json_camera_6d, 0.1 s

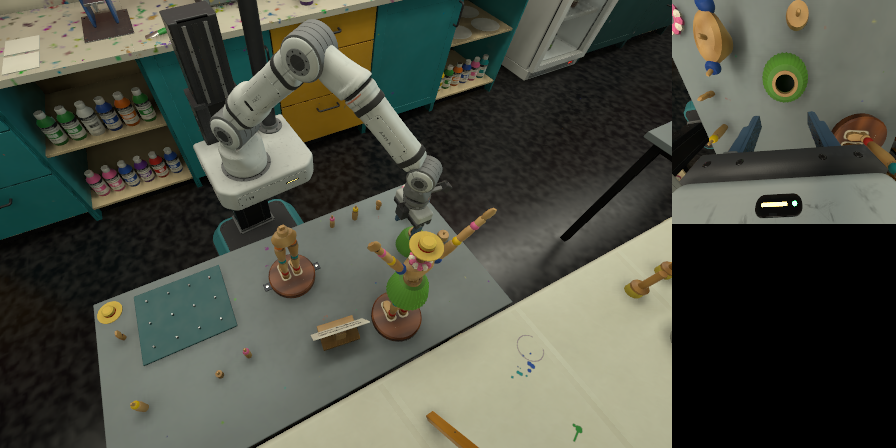R 205 8 993, -2 57 82, 45 74 -50, 67. Base. Camera 1662, 1 -57 -82
{"arm": {"position": [0.205, 0.008, 0.993], "rotation": [0.895, -0.355, 0.271, 0.446, 0.743, -0.500], "gripper": 0.067}, "base": [0.000, 0.000, 0.000]}

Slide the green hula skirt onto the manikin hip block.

{"arm": {"position": [0.239, 0.010, 1.012], "rotation": [0.895, -0.359, 0.264, 0.445, 0.741, -0.503], "gripper": 0.067}, "base": [0.000, 0.000, 0.000]}
